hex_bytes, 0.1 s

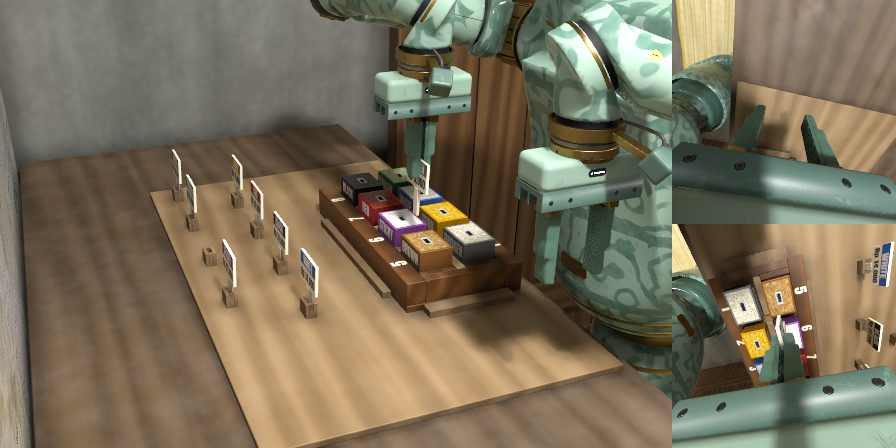R 102 375 978, -2 100 0, -94 -2 -35, 3. L 228 382 720, 0 100 -1, -94 0 -34, 45. Base. Camera 541, 0 42 91, 100 1 0

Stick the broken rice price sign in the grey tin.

872739822800800800FFF80080080080080080096A800800800
